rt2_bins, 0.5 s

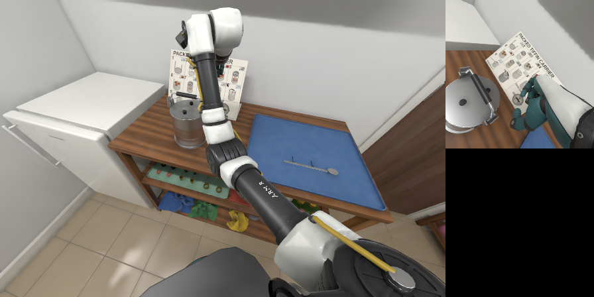R 656 -243 255, 9 -2 -100, 98 -19 9, 17, tips 17 24 107, 17 68 108, 6 43 74, -10 40 66, -22 39 59. Base. Head -25 40. Camera 137 -39 507, 60 -32 -73, -42 -91 6

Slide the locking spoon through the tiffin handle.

0 96 105 106 125 111 198 236 128 133 126 130 122 125 128 128 126 128 128 127 128 128 128 128 128 128 128 128
